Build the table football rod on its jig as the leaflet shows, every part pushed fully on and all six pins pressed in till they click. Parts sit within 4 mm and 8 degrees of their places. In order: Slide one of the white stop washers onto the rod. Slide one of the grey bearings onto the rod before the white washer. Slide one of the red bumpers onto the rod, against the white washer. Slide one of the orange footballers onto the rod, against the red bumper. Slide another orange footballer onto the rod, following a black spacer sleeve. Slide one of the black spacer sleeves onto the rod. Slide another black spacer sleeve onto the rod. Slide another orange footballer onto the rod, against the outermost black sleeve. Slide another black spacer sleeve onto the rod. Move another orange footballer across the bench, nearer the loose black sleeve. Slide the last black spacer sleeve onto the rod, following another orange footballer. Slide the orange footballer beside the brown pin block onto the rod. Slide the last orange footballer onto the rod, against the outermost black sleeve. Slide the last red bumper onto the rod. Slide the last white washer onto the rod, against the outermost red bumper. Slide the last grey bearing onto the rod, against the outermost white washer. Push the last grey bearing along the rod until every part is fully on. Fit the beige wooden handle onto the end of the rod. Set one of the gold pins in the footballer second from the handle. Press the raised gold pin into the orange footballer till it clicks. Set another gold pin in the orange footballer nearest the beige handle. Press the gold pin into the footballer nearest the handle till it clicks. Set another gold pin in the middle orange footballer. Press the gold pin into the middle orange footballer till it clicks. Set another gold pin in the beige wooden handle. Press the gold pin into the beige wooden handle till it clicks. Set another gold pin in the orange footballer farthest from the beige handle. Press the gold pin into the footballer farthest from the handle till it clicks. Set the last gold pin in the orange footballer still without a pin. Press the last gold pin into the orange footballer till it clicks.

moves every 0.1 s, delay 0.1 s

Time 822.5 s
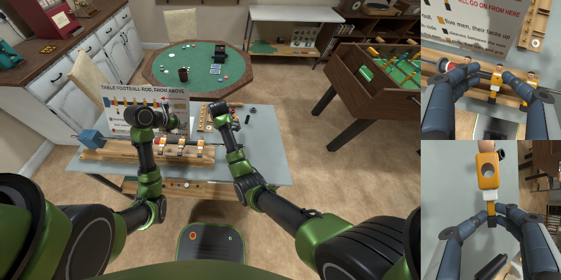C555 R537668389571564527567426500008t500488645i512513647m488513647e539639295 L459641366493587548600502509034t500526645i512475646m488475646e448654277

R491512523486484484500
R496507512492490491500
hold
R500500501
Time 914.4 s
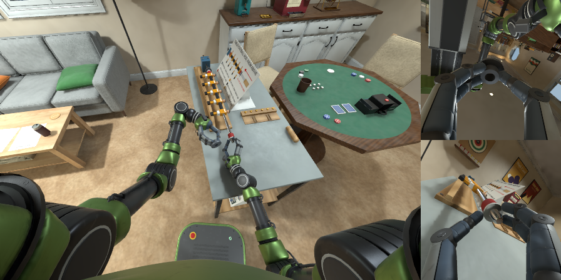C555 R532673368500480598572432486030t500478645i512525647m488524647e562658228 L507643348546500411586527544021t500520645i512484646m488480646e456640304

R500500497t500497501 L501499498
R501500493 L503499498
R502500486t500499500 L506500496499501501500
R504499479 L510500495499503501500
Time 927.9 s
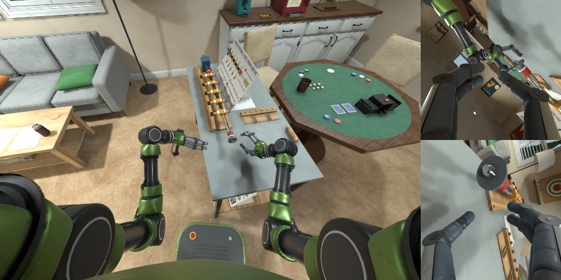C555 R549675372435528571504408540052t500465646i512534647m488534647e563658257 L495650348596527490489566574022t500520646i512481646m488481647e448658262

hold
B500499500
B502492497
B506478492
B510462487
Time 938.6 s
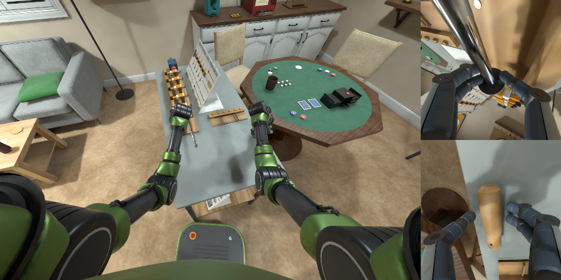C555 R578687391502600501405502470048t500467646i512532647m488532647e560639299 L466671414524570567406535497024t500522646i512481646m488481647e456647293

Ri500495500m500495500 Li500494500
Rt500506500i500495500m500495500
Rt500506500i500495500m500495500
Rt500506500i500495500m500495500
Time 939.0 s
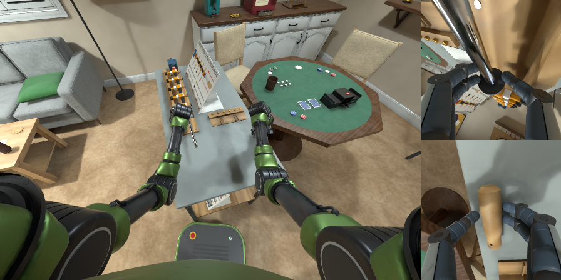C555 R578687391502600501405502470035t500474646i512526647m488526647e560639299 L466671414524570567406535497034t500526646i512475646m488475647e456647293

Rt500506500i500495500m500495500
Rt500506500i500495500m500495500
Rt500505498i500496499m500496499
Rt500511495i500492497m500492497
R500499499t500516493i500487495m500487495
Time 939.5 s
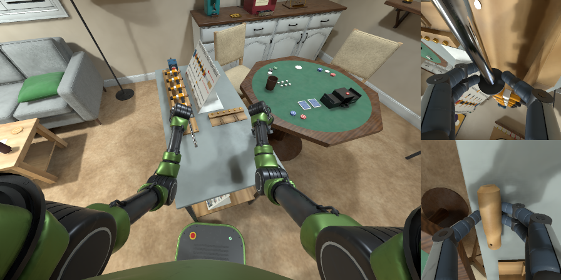C555 R578687391502600501405502470027t500478646i512523647m488522647e560639299 L466671414524570567406535497034t500526646i512475646m488475647e456647293

R500496499t500516494 L500499500501500500500
R500493498i500487496m500487496
R500487499 L500498497502500501500
R499483498 L501497493
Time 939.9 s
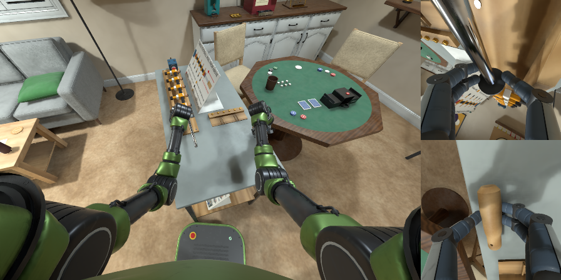C555 R578686391502600501405502470025t500480645i512523646m488522647e560639299 L466671414524570568406535497034t500526646i512475646m488475647e456647293

R495478492502494499500 L500492492
R489476483503487497500 L497486494500500500500
R483478474505481496500 L496480497498502501500
R479483469506479495500 L496477499495503503500
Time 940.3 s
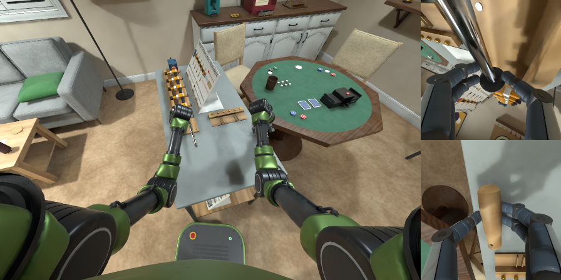C555 R577680389503600502406503465025t500480645i512523646m488522647e559641296 L466669412523569569406534497034t500526646i512475646m488475647e456648291

R478489465506478495500 L502476499490505506500
R477493463505478496500 L508478498486508509500
R476496461505479496500 L519481497481511512500
R475498461505480496500 L527485496478514514500
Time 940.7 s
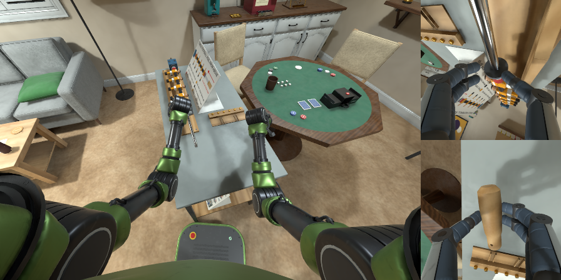C555 R570675379507599510418512443025t500480645i512523646m488522647e557650281 L466662412522576561404528500034t500526646i512475646m488475647e458644298

R476499461505481496500 L538490497475516516500
R477500463504481497500 L544496498473518517500
R481500469503484497500 L544499498476517515500
R485500475503487498500 L537501498480514512500
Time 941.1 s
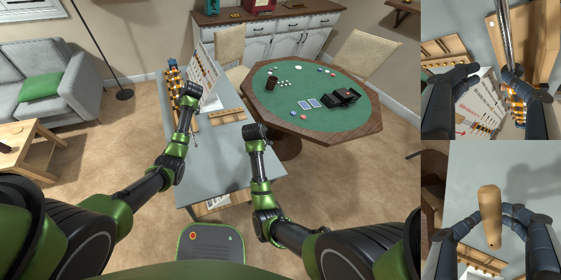C555 R562674366508598518434519427025t500480645i512523646m488522647e556656264 L477659410516593534401513511034t500526646i512475646m488475647e465633310

R490500484 L523500498488509508500
L511500499494505504500
R498499497500499500500
hold
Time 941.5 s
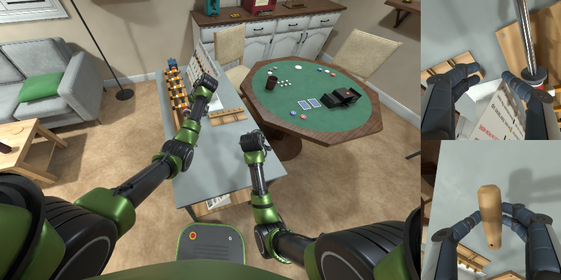C555 R557675359508597521444522420025t500480645i512523646m488522647e557658255 L486660410508599514403504523034t500526646i512475646m488475647e472623318

hold
hold
B499502499
B496509495
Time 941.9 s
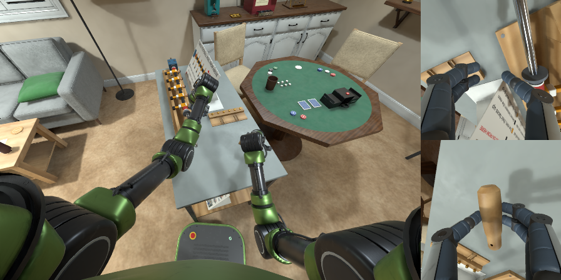C555 R557675359508597521444522420025t500480645i512523646m488522647e557658255 L487660410508599514403505523034t500526646i512475646m488475647e473623318

B491521489
B486534482
L495498497 B482546477
R496498498 B479554472
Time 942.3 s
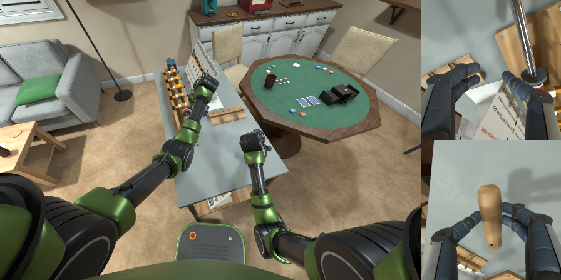C555 R556675359507597521444521420025t500480645i512523646m488522647e555658254 L485660409508599514403504523034t500526646i512475646m488475647e470623317

B476560469
B475561468
B476560469
B478556471
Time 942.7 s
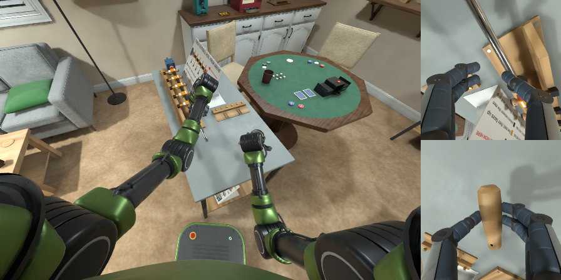C555 R557675359508597521444522420025t500480645i512523646m488522647e557658255 L487660410508599514403505523034t500526646i512475646m488475647e473623318

B480550474
B484540479
B489528485
B494515492
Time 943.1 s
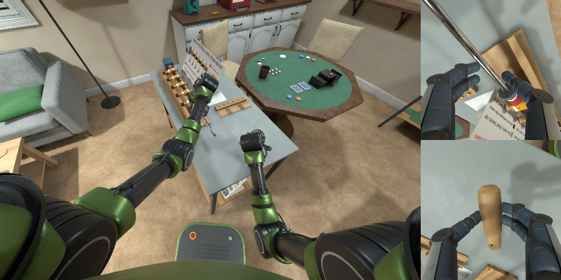C555 R558674360508597521444522420025t500480645i512523646m488522647e558658256 L487660410508599514403505523034t500526646i512475646m488475647e474623318

hold
hold
hold
hold
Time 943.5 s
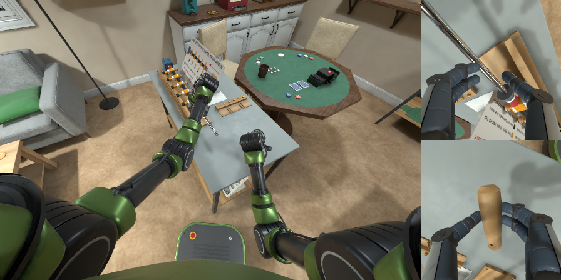C555 R558675360508597521444522420025t500480645i512523646m488522647e557658255 L487660410508599514403505523034t500526646i512475646m488475647e473623318

hold
hold
hold
hold
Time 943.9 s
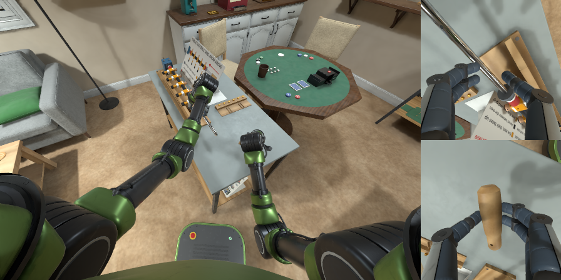C555 R557675359508597521444522420025t500480645i512523646m488522647e557658255 L487660410508599514403505523034t500526646i512475646m488475647e473623318

Rt500514495m500486495
hold
hold
hold
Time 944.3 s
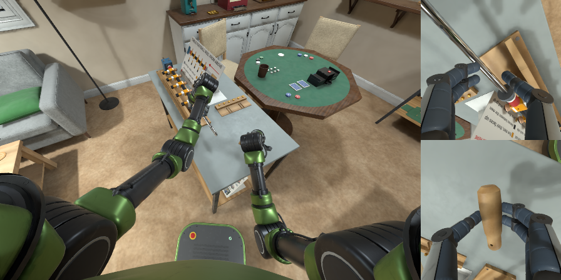C555 R557675359508597521444522420025t500479645i512522646m488522646e557658255 L487660410508599514403505523034t500526646i512475646m488475647e472623318

B501504496
B503511489
B506519481
B509526474
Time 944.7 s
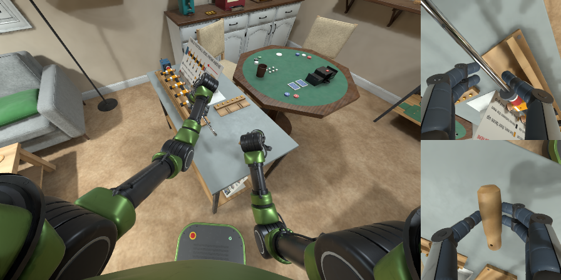C555 R557675360507597521444522420025t500479645i512522646m488522646e556658256 L486660410508599514403504523034t500526646i512475646m488475647e472623318

B511533467
B513539460
B515545454
B518551448
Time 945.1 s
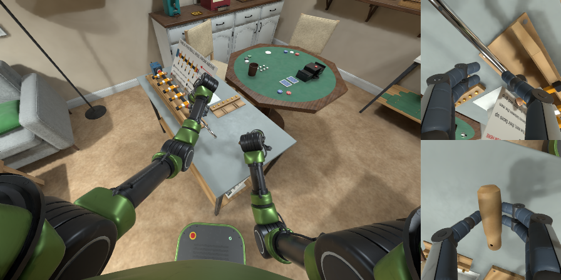C555 R557675360508597521444522420025t500479645i512522646m488522646e558658256 L486660410508599514403505523034t500526646i512475646m488475647e473623317

B520556443
B522560438
B523564434
B525567431
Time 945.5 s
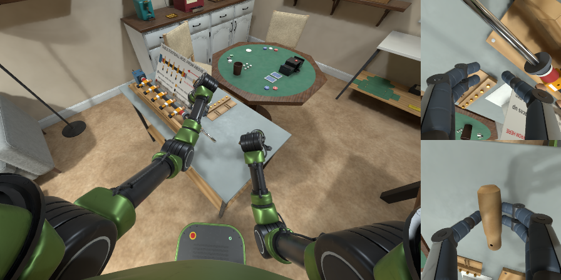C555 R557675360508597521444522420025t500479645i512522646m488522646e559658256 L487660410508599514403505523034t500526646i512475646m488475647e473623316

B526570429
B526571427
B526572426
B527571426
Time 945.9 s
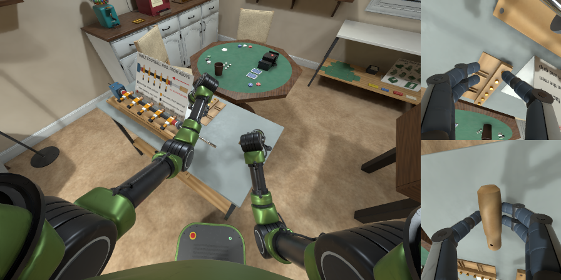C555 R558675360508597521444522420025t500479645i512522646m488522646e560658256 L487660410508599514403505523034t500526646i512475646m488475647e474623316

B527571427
B526569429
B524567431
B523564434
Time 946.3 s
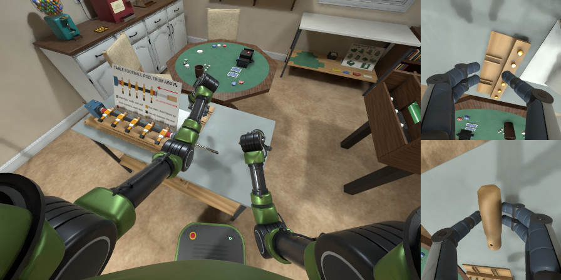C555 R558675360508597521444522420025t500479645i512522646m488522646e560658255 L487660410508599514403505523034t500526646i512475646m488475647e474623316

B522560438
Ri500486495 B520555443
B518550448
B515545454
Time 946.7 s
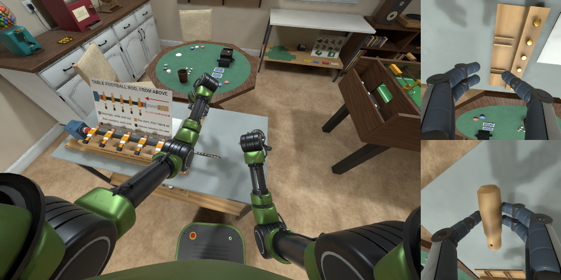C555 R558675360508597521444522420025t500479645i512522646m488522646e559658255 L487660410508599514403505523034t500526646i512475646m488475647e474623316

B513539460
B510533467
B508526474
B506518482
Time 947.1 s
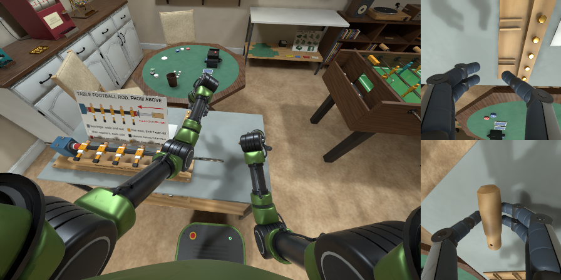C555 R558675359508597521444522420025t500479645i512522646m488521646e558658255 L487660410508599514403505523034t500526646i512475646m488475647e474623317

B504510489
hold
hold
hold
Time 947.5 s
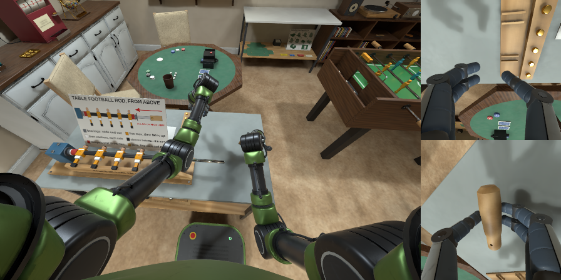C555 R558675359508597521444522420025t500479645i512522646m488521646e557658255 L487660410508599514403505523034t500526646i512475646m488475647e473623317

hold
hold
hold
hold
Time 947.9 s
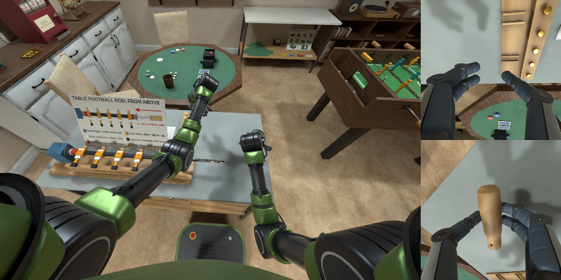C555 R557675360508597521444522420025t500479645i512522646m488521646e557658255 L487660410508599514403505523034t500526646i512475646m488475647e473623318

hold
R496498492501496499500 L493503499499501501500t500497500i500502500m500503500
R491496484502491498500 L485508500498502502500t500494500i500504500m500505500
R483494471504484497500 L471516502496503503500i500504500m500505500
R477492461506478496500 L461521504494504503500t500496500i500504500m500505500
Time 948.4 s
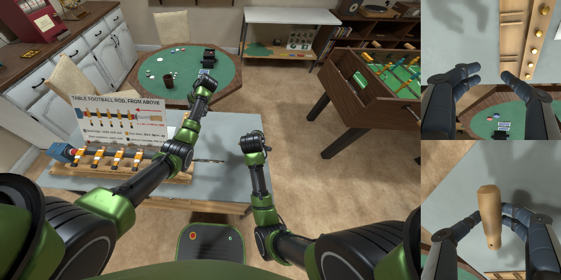C555 R556674358508597522447523418025t500479645i512522646m488521646e557658253 L485661410507599513403504524030t500524646i512476646m488477647e472624318

R471490451508472494500 L451527505493505504500i500500501m500501500
R469489447508470494500 L447529505493505505500t500494498i500503499m500504499
R472490451507473494500 L451527503494505505500t500499500i500503500m500501500
R478492461506478496500 L461521502495504504500
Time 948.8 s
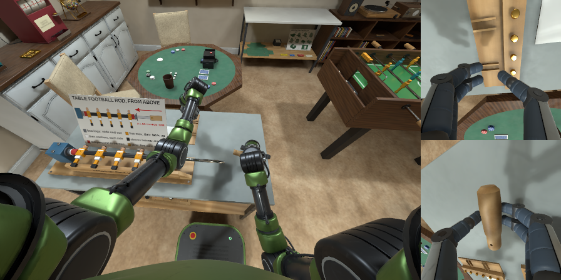C555 R548671344506595532474532409025t500479645i512522646m488521646e562659233 L470669411503600505404502529021t500519645i512479647m488481647e466623320

R487495476504486498500 L477512501
hold
L498501500
L500500499
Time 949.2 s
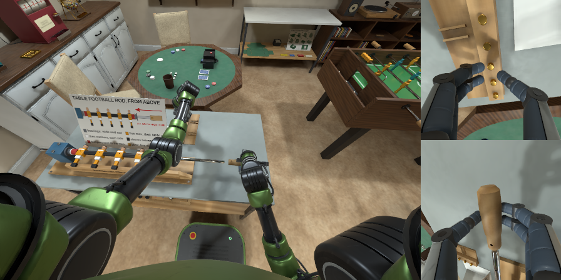C555 R542669334503592538494538408025t500479645i512522646m488521646e567656221 L460675412500600500405500532020t500519646i512482647m488482647e462623321

hold
hold
hold
hold
hold
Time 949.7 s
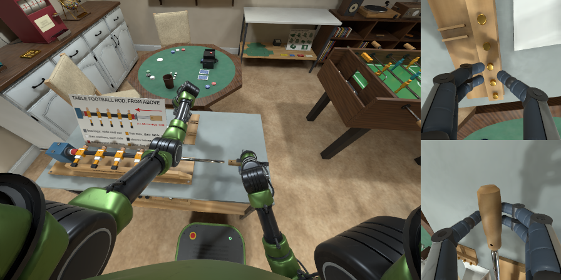C555 R542669334502592538494538408025t500479645i512522646m488521646e567656220 L460675412500600500405500532020t500519646i512482647m488482647e462623321

R499500498
hold
hold
R500499499
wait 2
R494500501498501500500 L499506499500501500500
R487500503497501500500 L498513499
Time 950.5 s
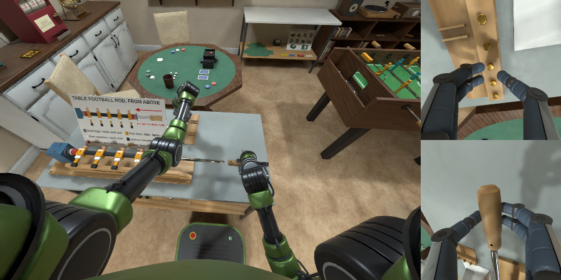C555 R542669333502592538494538408025t500479645i512522646m488521646e567656220 L460675412500600500405500532020t500519646i512482647m488482647e462623321

R483500504 L498518499
R484500503 L498517499
R485500501 L499512499
R484499500 L500508499
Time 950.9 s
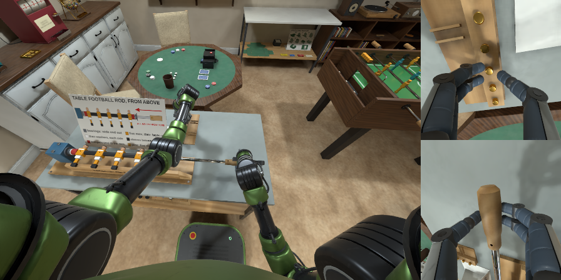C555 R538670335503593535493536407025t500479645i512522646m488521646e566657225 L460680412500600500406500533020t500519646i512482647m488482647e462623321

R479499500 L500504499
R473499501
R466499502
R462499502
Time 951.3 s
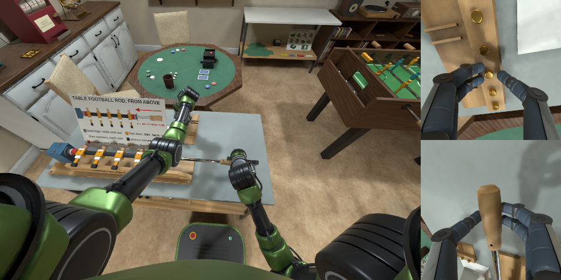C555 R531670335503593536493536407025t500479645i512522646m488521646e566658229 L460683412500600500406500533020t500519646i512482647m488482647e462623321

R466499502 L500499499
R474500501
R482500500
R487500500
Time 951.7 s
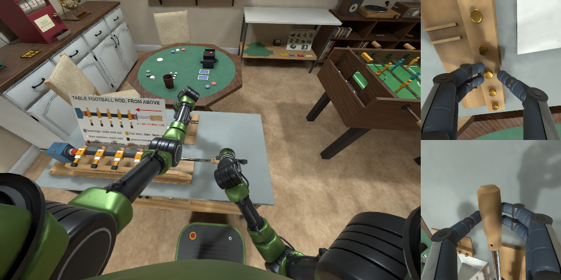C555 R520670336503593535493536407025t500479645i512522646m488521646e564659236 L460683412500600500406500533020t500519646i512482647m488482647e462623321

hold
hold
hold
hold
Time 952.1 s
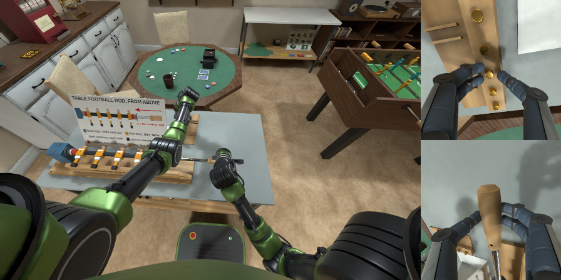C555 R517670336503593535493535407025t500479645i512522646m488521646e562659237 L460683412500600500406500533020t500519646i512482647m488482647e461623321

hold
hold
L499499499
Rt500514496m500486495
L498499499
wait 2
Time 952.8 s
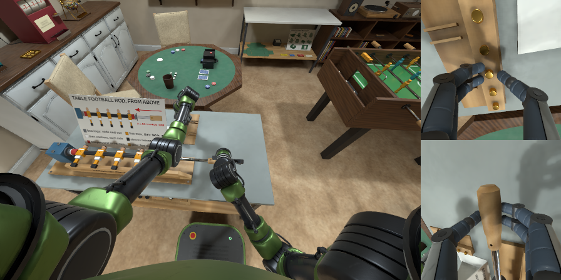C555 R517670336503594535493535407025t500479645i512522646m488521646e562659238 L459683412500600500406500533020t500519646i512482647m488482647e461623321

hold
R499499499500500500500
hold
hold
hold
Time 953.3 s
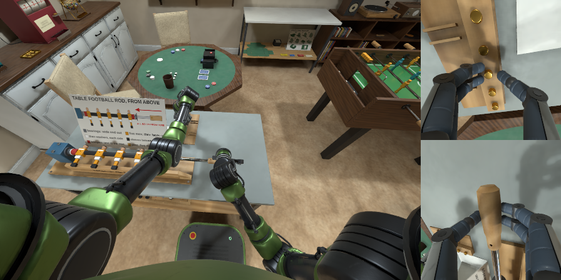C555 R517670336503594535493535407026t500479645i512522646m488521646e562659237 L459683412500600500406500533020t500519646i512482647m488482647e461623321

R500499499
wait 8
Rt500508498i500493498m500493498 Lt500495500i500505500m500505500
Rt500501500i500499500m500499500
Rt500499500i500501500m500501500 Lt500494500i500505500m500505500
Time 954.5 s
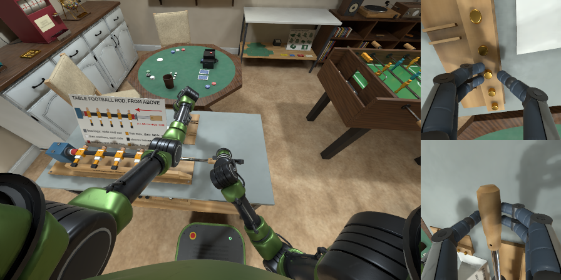C555 R517670336503594535493535407026t500478646i512522646m488521646e563659237 L459683412500600500406500533018t500518646i512483647m488483647e462623321

Rt500498500i500503500m500502500 Lt500494500i500505500m500505500
Rt500497500i500503500m500503500 Lt500494500i500505500m500505500
Ri500503500m500503500 Lt500494500i500505500m500506500
Rt500497500i500501500 Lt500500499i500505500m500500499
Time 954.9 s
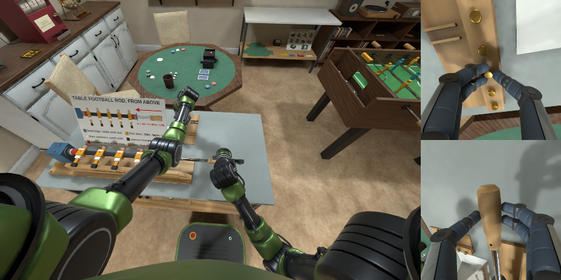C555 R517670336503594535493535407031t500476646i512525646m488524646e563659237 L459683412500600500406500533005t500511646i512489647m488488647e462623321

Li500506500m500500499
Lt500494498i500503499m500505498
Lt500490497i500503498m500508498
R499499499 L500499499t500489496i500503497m500508497
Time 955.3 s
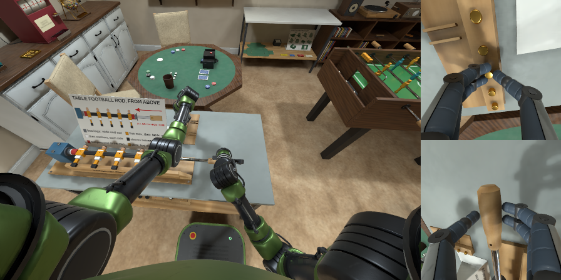C555 R517670336503594535493535407036t500473646i512526646m488526646e563659237 L459683412500600500406500533004t500511646i512492648m488488647e462623321

R498497499m500501500 L500498499t500491497i500505497m500508497
R497494499i500501500 L500495499m500509497
R498490498 L500493499t500493497
R499487496 L500490499
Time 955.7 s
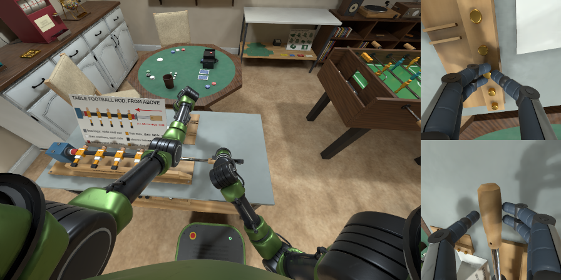C555 R517669336503594535493535407036t500473646i512526646m488526646e562659238 L459682412500600500406500533001t500508646i512491646m488489647e462623321

R500485495 L500489498
R500485495 L502484497499501501500
R500486496 L505479494497502502500
R500490497 L510472484493506504500t500491496i500505498
